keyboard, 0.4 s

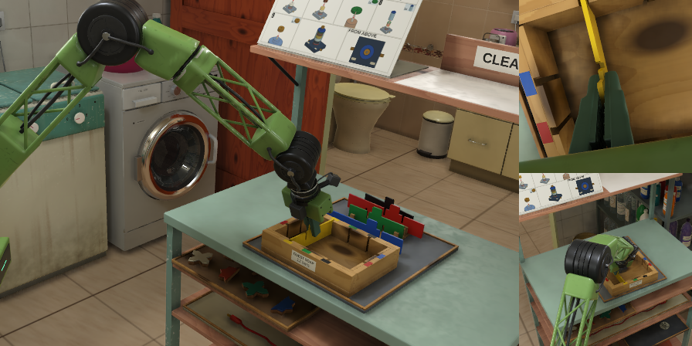R 183 721 1333, 27 92 28, 72 0 -70, 3. Base. Camera 767, 3 39 92, 100 -7 0

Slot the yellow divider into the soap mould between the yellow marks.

> f3 x2
